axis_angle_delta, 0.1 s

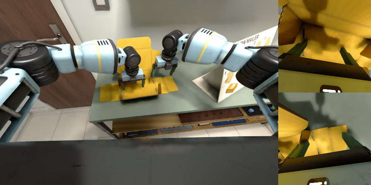R 601 -155 53, 1 2 -100, 15 -99 -2, 110. L 539 26 15, 0 0 -100, 16 -99 0, 110. Base. Head -1 55. Camera 179 -2 469, 57 -1 -82, -2 -100 0

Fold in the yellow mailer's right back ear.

right position: 0.6 2.6 -1.1; rotation: 0.32 0.91 0.27 0.3; gripper: 11.0
left position: 0.0 0.1 -1.4; rotation: -0.04 0.98 -0.17 0.3; gripper: 11.0
base: 0.0 0.0 0.0
head: 0.0 -0.1
